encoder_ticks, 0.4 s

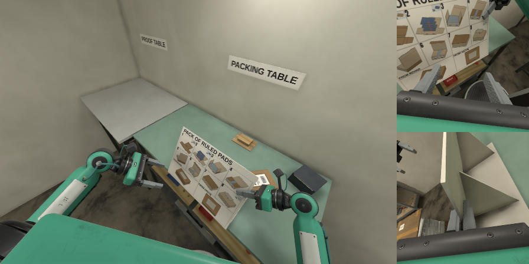R joints -9 9 -1 128 66 -86 159, 408 -98 1081, 22 86 -47, 73 -46 -50, 3. L joints -15 44 8 135 -92 73 -44, 382 223 1145, 23 -78 -58, -96 -28 1, 80. Torso joints 857. Base. Camera 133 18 1652, 71 15 -69, 20 -98 0
1943,2152,2040,3500,2796,1066,3852,3,1882,2550,2140,3586,1001,2876,1547,80,857,0,0,2048

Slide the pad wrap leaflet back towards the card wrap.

1856,2211,2155,3537,2911,1052,3799,0,1883,2550,2139,3586,1000,2876,1547,80,857,0,0,2048
